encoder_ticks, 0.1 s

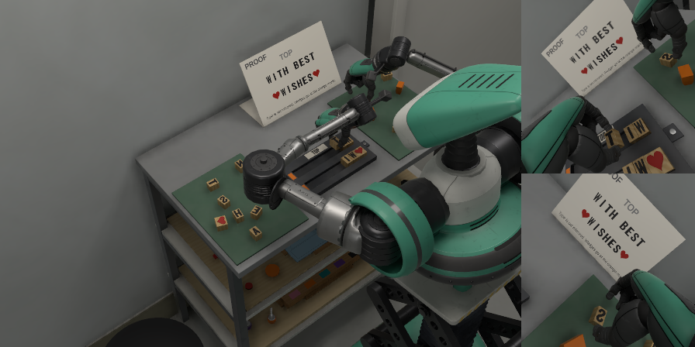R joints 51 46 -34 105 48 -78 22, 575 -216 904, -1 0 -100, 97 23 -1, 29, tips 15 16 125, 15 77 126, 7 44 74, -10 40 66, -21 39 60. L joints 98 22 -94 111 51 -87 91, 476 -38 911, 0 0 -100, -100 0 0, 14, tips 15 -25 124, 15 -63 125, 6 -45 62, -10 -42 56, -22 -42 51. Torso joints 218. Base. Camera -522 901 2315, 55 -38 -75, -61 -79 -5
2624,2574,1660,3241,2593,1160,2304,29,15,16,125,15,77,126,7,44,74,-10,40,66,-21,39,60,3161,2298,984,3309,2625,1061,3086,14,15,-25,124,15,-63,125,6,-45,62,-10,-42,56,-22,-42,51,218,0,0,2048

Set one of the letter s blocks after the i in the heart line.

2615,2576,1660,3237,2591,1171,2300,22,15,22,125,15,72,126,7,44,74,-10,41,66,-21,39,60,3153,2295,978,3299,2615,1070,3084,0,16,-40,121,17,-49,121,6,-45,62,-11,-42,56,-22,-42,51,218,0,0,2048
